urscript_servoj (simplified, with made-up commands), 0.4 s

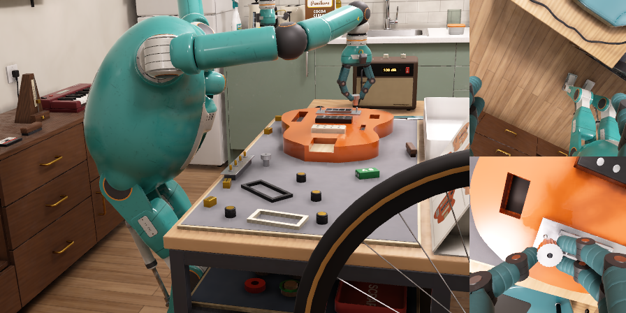R joints 114 27 -67 59 90 -99 -137, 581 14 968, 0 0 -100, -97 -24 0, 16, tips 0 -17 146, 12 17 147, -12 15 146. L joints 75 139 -48 122 -54 85 -57, 289 452 1055, 0 0 -100, 34 -94 0, 126, tips 0 75 145, 12 -74 147, -12 -74 147. Torso joints 420. Base. Camera 468 -1771 1324, -14 95 -29, 99 13 -4
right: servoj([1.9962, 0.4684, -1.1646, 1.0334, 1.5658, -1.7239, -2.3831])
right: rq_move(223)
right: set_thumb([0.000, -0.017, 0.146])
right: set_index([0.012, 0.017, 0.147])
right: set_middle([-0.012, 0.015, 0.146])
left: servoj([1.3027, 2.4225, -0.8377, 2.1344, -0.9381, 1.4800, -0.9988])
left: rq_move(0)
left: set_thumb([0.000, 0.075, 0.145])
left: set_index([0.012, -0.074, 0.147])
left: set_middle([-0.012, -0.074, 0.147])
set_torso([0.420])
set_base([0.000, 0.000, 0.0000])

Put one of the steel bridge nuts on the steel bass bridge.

right: servoj([1.9824, 0.4615, -1.1663, 1.0168, 1.5557, -1.7064, -2.3993])
right: rq_move(254)
right: set_thumb([0.000, -0.006, 0.142])
right: set_index([0.012, 0.006, 0.143])
right: set_middle([-0.012, 0.009, 0.144])
set_base([0.000, 0.000, 0.0001])
